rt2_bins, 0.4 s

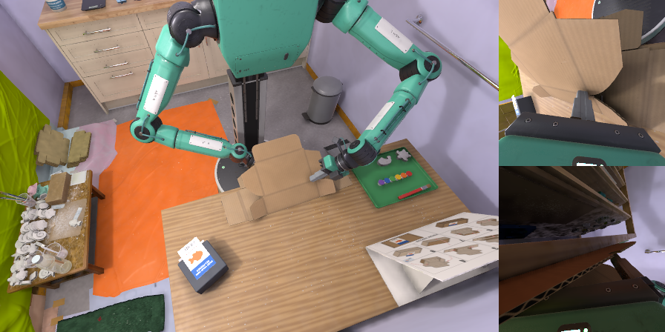R 411 1 18, 57 75 -32, -79 62 3, 108. L 491 94 65, -17 -62 -77, 20 74 -64, 0. Base. Camera 874 -264 896, -52 14 -84, 30 95 -3

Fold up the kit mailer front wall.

0 128 128 128 128 128 128 3 132 129 144 125 130 127 255 128 128 128
